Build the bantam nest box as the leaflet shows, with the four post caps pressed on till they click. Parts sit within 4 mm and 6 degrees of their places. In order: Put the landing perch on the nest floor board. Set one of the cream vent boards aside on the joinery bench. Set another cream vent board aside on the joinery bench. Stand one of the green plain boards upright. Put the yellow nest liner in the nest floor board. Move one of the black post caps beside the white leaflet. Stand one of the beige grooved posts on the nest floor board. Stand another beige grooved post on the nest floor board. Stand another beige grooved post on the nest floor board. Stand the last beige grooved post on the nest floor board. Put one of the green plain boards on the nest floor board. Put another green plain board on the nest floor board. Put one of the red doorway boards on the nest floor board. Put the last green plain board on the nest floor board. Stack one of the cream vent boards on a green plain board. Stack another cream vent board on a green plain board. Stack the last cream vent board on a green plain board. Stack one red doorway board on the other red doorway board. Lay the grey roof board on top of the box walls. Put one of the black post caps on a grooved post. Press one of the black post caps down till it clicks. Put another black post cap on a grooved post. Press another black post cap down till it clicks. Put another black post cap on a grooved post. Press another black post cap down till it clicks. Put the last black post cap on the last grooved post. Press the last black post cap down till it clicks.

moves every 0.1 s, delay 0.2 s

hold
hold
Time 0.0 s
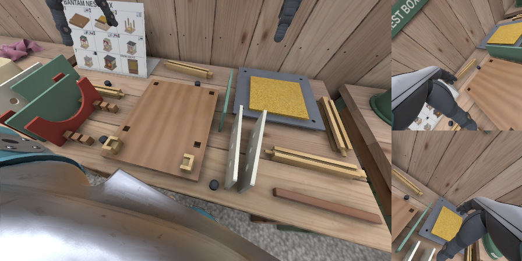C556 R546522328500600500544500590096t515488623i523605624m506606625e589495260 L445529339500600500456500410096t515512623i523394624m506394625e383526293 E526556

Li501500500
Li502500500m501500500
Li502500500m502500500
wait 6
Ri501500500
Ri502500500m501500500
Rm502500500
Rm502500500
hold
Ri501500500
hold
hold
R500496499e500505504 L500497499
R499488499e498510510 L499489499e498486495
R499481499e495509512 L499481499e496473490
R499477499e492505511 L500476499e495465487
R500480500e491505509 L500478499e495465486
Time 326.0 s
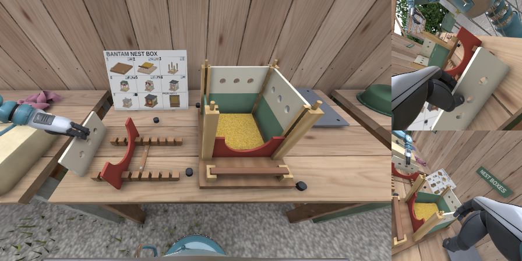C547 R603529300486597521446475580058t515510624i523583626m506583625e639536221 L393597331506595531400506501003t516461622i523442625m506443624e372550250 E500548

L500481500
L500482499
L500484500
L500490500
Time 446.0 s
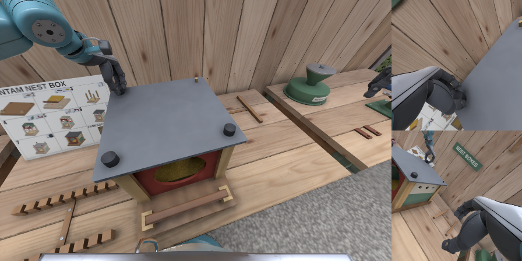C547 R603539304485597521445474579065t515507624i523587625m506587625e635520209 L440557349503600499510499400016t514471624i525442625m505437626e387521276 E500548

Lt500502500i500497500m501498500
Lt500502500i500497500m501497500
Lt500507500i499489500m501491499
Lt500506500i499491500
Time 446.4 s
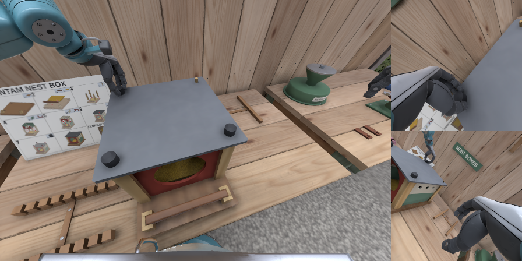C547 R603539304485597521445474579065t515507624i523587625m506587625e635520209 L440557349503600499510499400023t515475624i525438625m506435626e387521276 E500548

Lt500502500m500495500
Lm499499500
L500499500
L500496500t500499500
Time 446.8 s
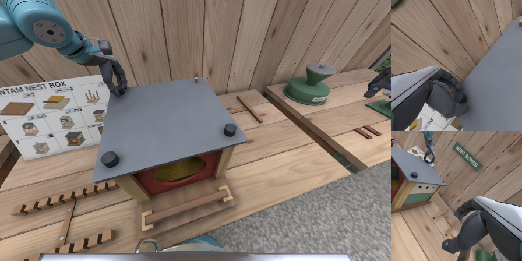C547 R603539304485597521445474579065t515507624i523587625m506587625e635520209 L440557349503600499510498400037t515480624i524428625m507427625e387521276 E500548

L500495500
hold
L500499500
hold
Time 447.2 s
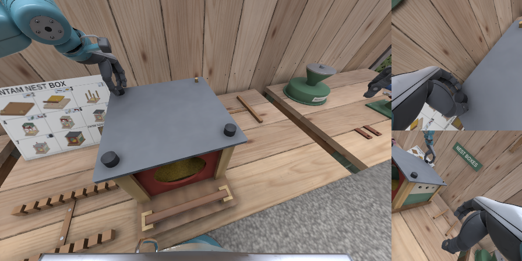C547 R603539304485597521445474579065t515507624i523587625m506587625e635520209 L440556349503600499510498400036t515479624i524428625m506427625e387520277 E500548

hold
L499488500t500501500i499499500
L497478501500502500500
L491477506501508500500
L484483512501514500500t500502500i500498500m500498500
L477490516500518501500e496500495
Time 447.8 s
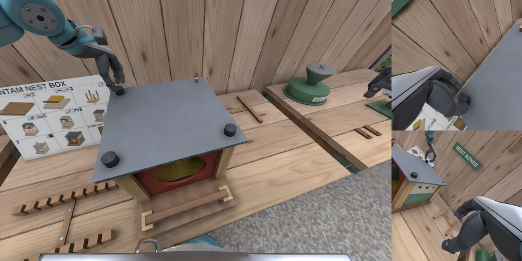C547 R603539304485597521445474579065t515507624i523587625m506587625e635520209 L440551349503600499509499400037t515479624i524427625m506427625e387519276 E500548

L474499518500519501500
L474511519501518501500
L475524518501517501500
L480536514501513501500
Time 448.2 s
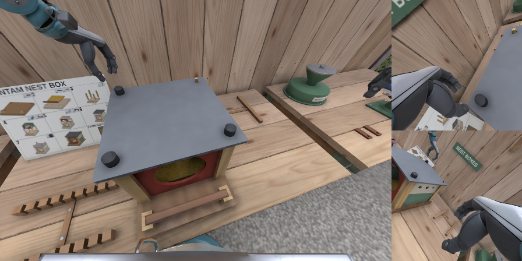C547 R603539304485597521445474579065t515507624i523587625m506587625e635520209 L431547355502600499485499401040t515481624i524426625m506425625e386519275 E500548

L486543510501510500500
L491546507501507500500
L494546505501505500500
L495546504500504501500e498515499
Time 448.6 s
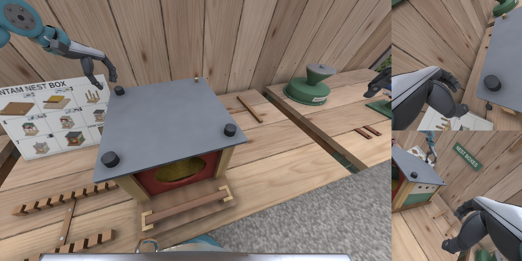C547 R603539304485597521445474579065t515507624i523587625m506587625e635520209 L423560361501600499466500406041t515481624i524425625m506425625e384527275 E500548

L496545503500504501500e499513500
L496544503500504500500e500515501
L496545502500504500500e501517502
L496544503501504500500e502517502
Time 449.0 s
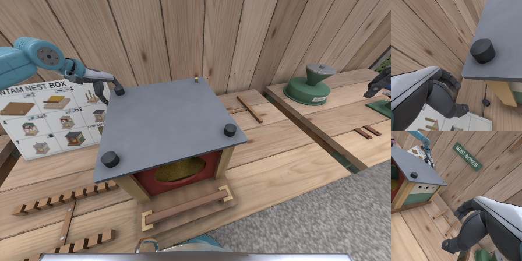C547 R603539304485597521445474579065t515507624i523587625m506587625e635520209 L420579363500600500459500409041t515481624i524425625m506425625e383533275 E500548

L497544503501504500500e504517505
L497544503500503500500
L500542503500502500500
L512532505
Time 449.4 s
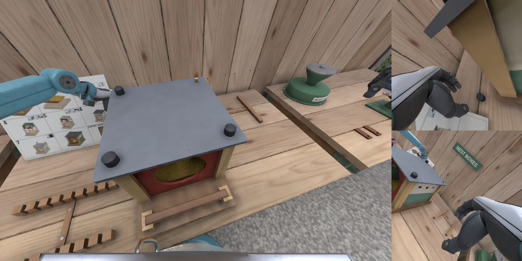C547 R603539304485597521445474579065t515507624i523587625m506587625e635520209 L419598364501600500454500411041t515481624i524425625m506425625e384541276 E500548

L524521507500501500500
L522517507
L513518504
L504513501
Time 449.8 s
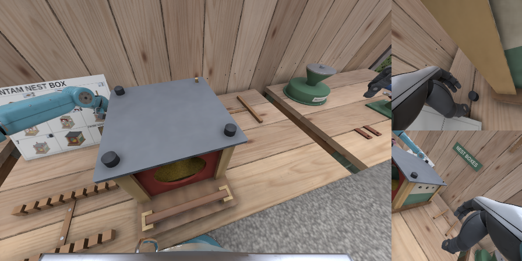C547 R603539304485597521445474579065t515507624i523587625m506587625e635520209 L423612366501600500452500412041t515481624i524425625m506425625e388547280 E500548

hold
hold
hold
L500506501501500500500
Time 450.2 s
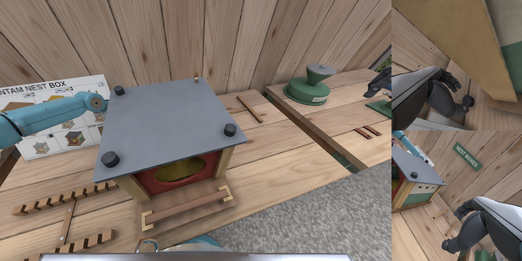C547 R603539304485597521445474579065t515507624i523587625m506587625e635520209 L426617367500600500452500412041t515481624i524425625m506425625e391549282 E500548

L500513501
L500517500
L500517500
L500516500
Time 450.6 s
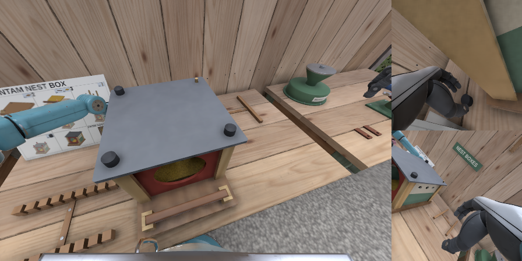C547 R603539304485597521445474579065t515507624i523587625m506587625e635520209 L426620367500600500452501412041t515481624i524425625m506425625e391551282 E500548

L500513500e504503503
L500508500
hold
hold
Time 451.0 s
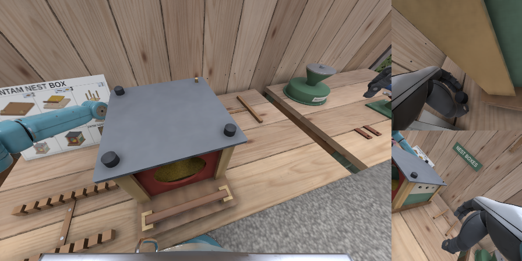C547 R603539304485597521445474579065t515507624i523587625m506587625e635521209 L426627367500600500452501412041t515481624i524425625m506425625e393554283 E500548

Lt500497500i500502500m500502500
Lt500495500i500504500m500504500
Lt500495500m500504500
Lt500496500i500504500m500504500
Lt500496500i500504500m500504500
Li500504500m500504500
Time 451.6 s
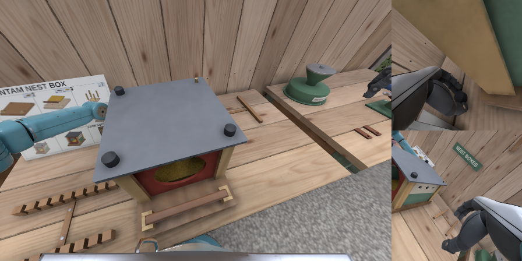C547 R603539304485597521445474579065t515507624i523587625m506587625e635521209 L426627367500600501452501412033t515477624i524429625m506428625e393554283 E500548

Lt500496500i500504500m500504500
Lt500496500i500504500m500504500
Lt500496500i500504500m500505500
Lt500499500i500499500m501500500
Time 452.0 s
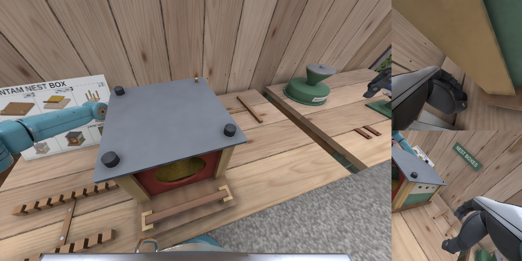C547 R603539304485597521445474579065t515507624i523587625m506587625e635521209 L426627367500600501452501412024t515473624i524434625m506434625e393554283 E500548

Lt500495499i500501500m500501499
Lt501491497i500503499m500503498
Lt501490497i499505499m499505498
hold
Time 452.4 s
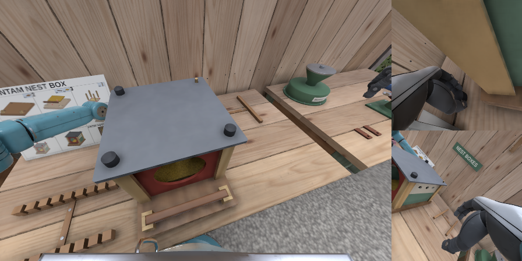C547 R603539304485597521445474579065t515507624i523587625m506587625e635521209 L426627367500600501452501412023t515472624i524434625m507434625e393554283 E500548

L500499500t500491498i499505499m500506499
L500495500
L500489500
L500484500m500505498
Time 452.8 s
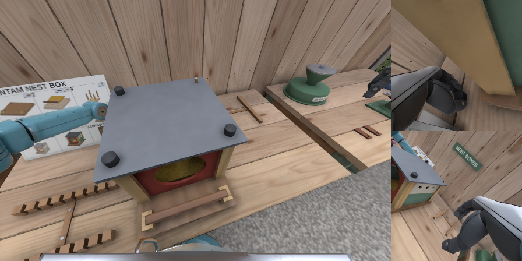C547 R603539304485597521445474579065t515507624i523587625m506587625e635520209 L426627367500600501452501412021t515471624i523435625m506435625e393554283 E500548

L500481500
L500482500
L500485500
L500491500
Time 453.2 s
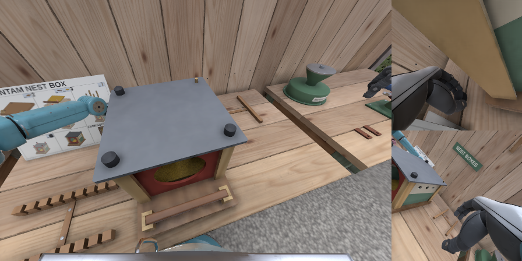C547 R603539304485597521445474579065t515507624i523587625m506587625e635521209 L426620367500600501452501412021t515471624i524436625m507435625e391551282 E500548

L500497500
hold
hold
hold
L493493498
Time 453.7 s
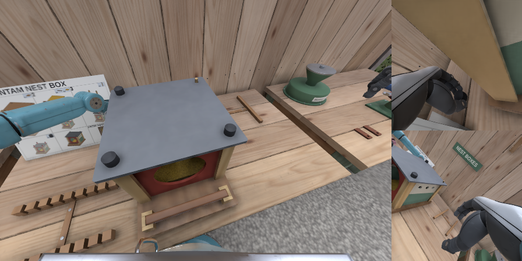C547 R603539304485597521445474579065t515507624i523587625m506587625e635520209 L426617367500600501452501412021t515471624i524436625m507435625e390549282 E500548

L486484496
L481476494
L480473494
L487468496
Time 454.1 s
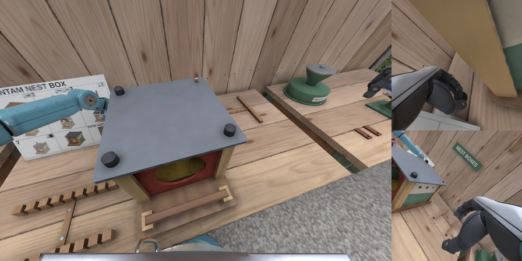C547 R603539304485597521445474579065t515507624i523587625m506587625e635520209 L423613366500600501452501412021t515471624i524436625m507435625e389548280 E500548

L495463498
L499457500e496480497
L499451500
L500448500
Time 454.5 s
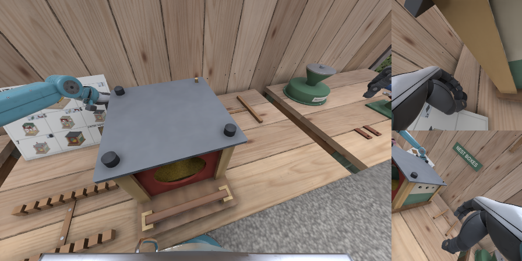C547 R603539304485597521445474579065t515507624i523587625m506587625e635520209 L418598365501600501452501412021t515471624i524436625m507435625e385543276 E500548

L501447500
L501447500
L502447500
L506448500e507477506
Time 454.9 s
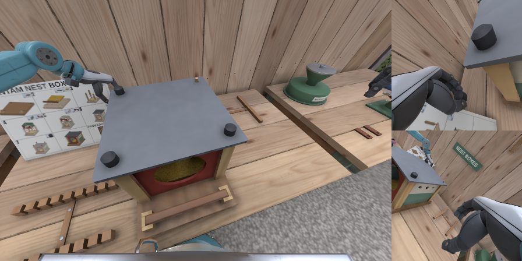C547 R603538304485597521445474579065t515507624i523587625m506587625e635520209 L418576365500600501452501412021t515471624i524436625m507435625e384534276 E500548

L512450501
L522454501
L532460501
L541471502
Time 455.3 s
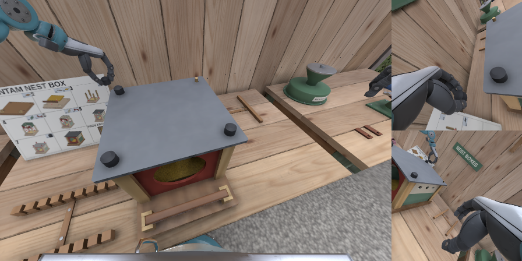C547 R603538304485597521445474579065t515507624i523587625m506587625e635520209 L422555365501600501452501412021t515471624i524436625m507435625e387525278 E500548

L548481502
L552491502499501500500t502490498e522487515
L553496502
L553498502
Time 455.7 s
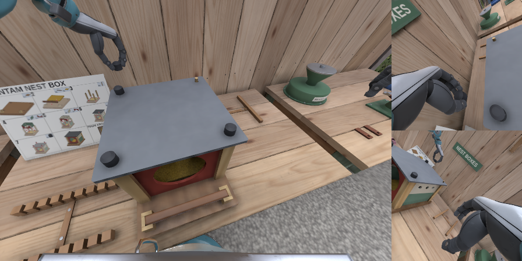C547 R603538304485597521445474579065t515507624i523587625m506587625e635520209 L440544365500600500452501412021t515471624i524436625m507435625e394519284 E500548

L553500502
L553501503
L553501503e531493514
L553501502500500499500e533493513
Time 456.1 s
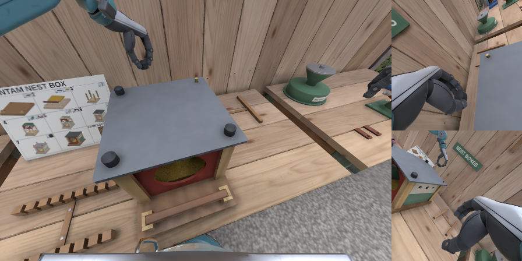C547 R603539304485597521445474579065t515507624i523587625m506587625e635520209 L462543366500600499451500413021t516471624i524436625m507435625e405516291 E500548

L553502501e536494513
L553503502e538495511
L552503502
L548506502
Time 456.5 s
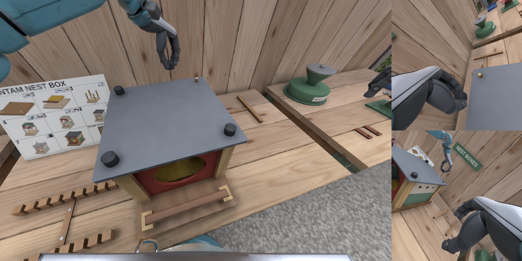C547 R603538304485597521445474579065t515507624i523587625m506587625e635520209 L484544367501600499451500413021t516471624i524436625m507435625e419513297 E500548

L542509502500500499500t500490497
L525515501
L509519500
L500513500
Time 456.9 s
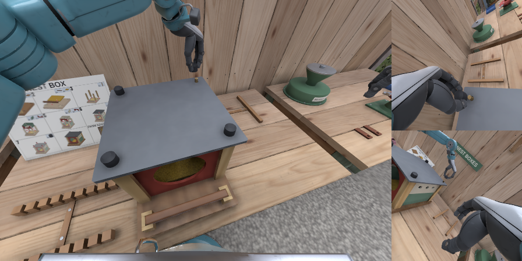C547 R603539304485597521445474579065t515507624i523587625m506587625e635520209 L503547368501600499451500413020t516471624i524436625m507435625e435513301 E500548

L499505500
hold
hold
hold
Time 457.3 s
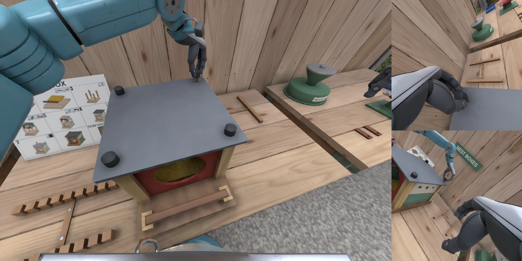C547 R603538304485597521445474579065t515507624i523587625m506587625e635520209 L504551368502600499451500413020t516471624i524436625m507435625e436515301 E500548

L499502501
L500505501
L500506501
L500504500
L500504500
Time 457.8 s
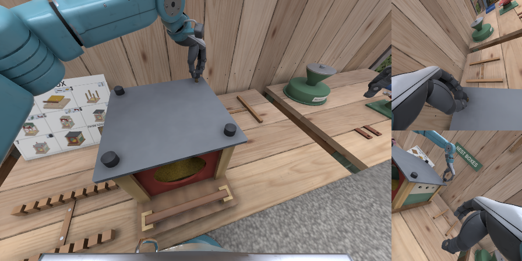C547 R603538304485597521445474579065t515507624i523587625m506587625e635520209 L504552369502600499451500413020t516471624i524436625m507435625e436516302 E500548

L500504500
hold
hold
Lt499491498
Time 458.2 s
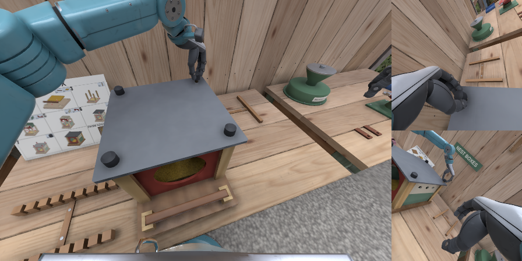C547 R603538304485597521445474579065t515507624i523587625m506587625e635520209 L504554369502600499451500413020t516471624i524436625m507435625e436517302 E500548

hold
hold
L500504500
L500508499t501493499i500503499m500504499
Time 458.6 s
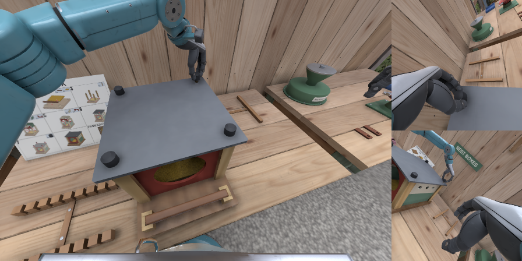C547 R603538304485597521445474579065t515507624i523587625m506587625e635520209 L504554369502600499451500413021t515471624i524436625m507435625e436517302 E500548

Lt500498500i500501500m500501500
L500502500t500501500i500499500m500499500
Li500498500m500499500
Lt500502500i500498500m500498500
